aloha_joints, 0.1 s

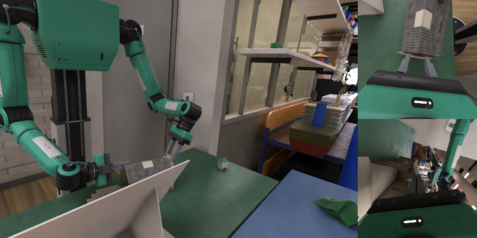R joints -2 2 -15 75 -87 71 -42, 428 36 105, 8 99 -7, -41 10 91, 1. L joints 11 21 -17 93 48 -94 -84, 502 204 127, -9 -42 -90, -98 22 -1, 39. Torso joints 892. Base. Camera 1081 -341 488, -69 69 -24, 69 72 7
[0.193, 0.367, -0.289, 1.621, 0.846, -1.649, -1.460, 0.35, -0.037, 0.030, -0.257, 1.308, -1.519, 1.237, -0.731, 0.01, 0.892, 0.000, 0.000, 0.000]

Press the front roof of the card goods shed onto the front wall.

[0.191, 0.364, -0.298, 1.630, 0.824, -1.643, -1.442, 0.28, -0.043, 0.029, -0.257, 1.309, -1.519, 1.231, -0.796, 0.00, 0.892, 0.000, 0.000, 0.000]
